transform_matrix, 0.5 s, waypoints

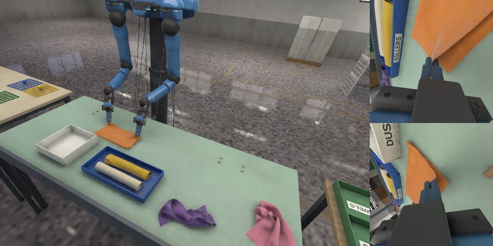R 455 -65 42, 58 41 -70, -58 -40 -71, 2. L 477 205 40, 68 20 -70, -68 -19 -71, 2. Base. Camera 1206 836 824, -75 -31 -58, -43 90 8
right matrix: 0.573 -0.577 0.582 0.455 -0.820 -0.402 0.408 -0.065 -0.001 -0.711 -0.703 0.042; gripper: 0.002
left matrix: 0.274 -0.676 0.684 0.477 -0.962 -0.190 0.197 0.205 -0.003 -0.712 -0.703 0.040; gripper: 0.002
base: 0.000 0.000 0.000

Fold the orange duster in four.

right matrix: 0.573 -0.572 0.587 0.444 -0.820 -0.395 0.415 -0.064 -0.005 -0.719 -0.695 0.025; gripper: 0.001
left matrix: 0.274 -0.670 0.690 0.465 -0.962 -0.190 0.198 0.206 -0.002 -0.718 -0.696 0.022
